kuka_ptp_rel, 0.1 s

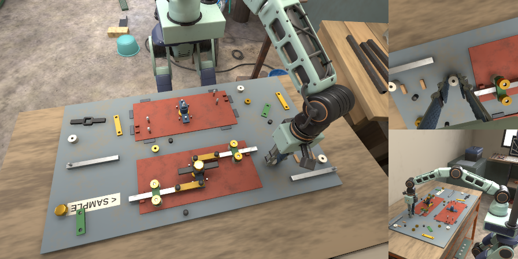R joints -12 65 6 51 -7 65 18, 681 162 39, 0 -1 -100, -1 -100 1, 26. Torso joints 322. Base. Camera 856 -158 615, -50 14 -85, 22 97 2

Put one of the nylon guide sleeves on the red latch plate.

PTP_REL {A1 0.21, A2 -1.67, A3 0.03, A4 1.41, A5 0.07, A6 0.21, A7 -0.10}
GRIP(14.7)
